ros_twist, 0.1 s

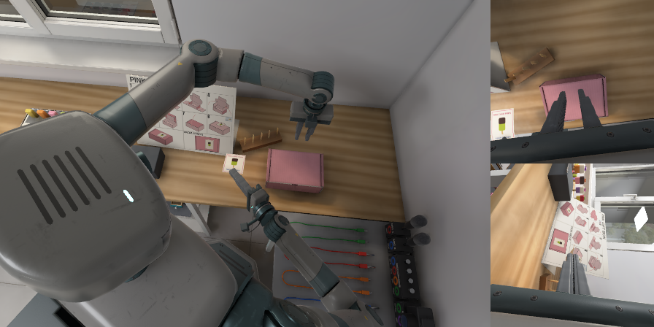R 414 102 128, 35 93 -15, 17 9 98, 0. L 652 -37 193, -1 1 -100, 47 -88 -1, 26. Base. Camera 107 -161 1056, 35 24 -90, 57 -82 0

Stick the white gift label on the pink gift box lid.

right_twist: {linear: {x: 0.133, y: -0.194, z: -0.005}, angular: {x: -0.05, y: 0.07, z: 0.03}}
right_gripper: {position: 0.000}
left_twist: {linear: {x: -0.009, y: -0.012, z: -0.012}, angular: {x: 0.00, y: 0.00, z: 0.00}}
left_gripper: {position: 0.026}
cmd_vel: {linear: {x: 0.000, y: 0.000}, angular: {z: 0.00}}
